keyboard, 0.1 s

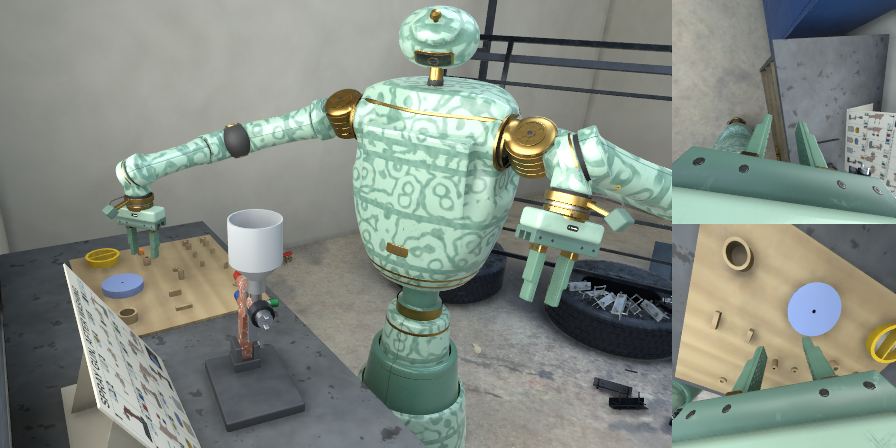R -463 587 1217, 0 100 -1, -95 0 31, 50. L 317 376 682, -21 94 -26, -95 -26 -17, 34. Base. Camera 708, 2 37 93, 100 -4 0

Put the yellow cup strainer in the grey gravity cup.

R> a8 f11 w10 q3
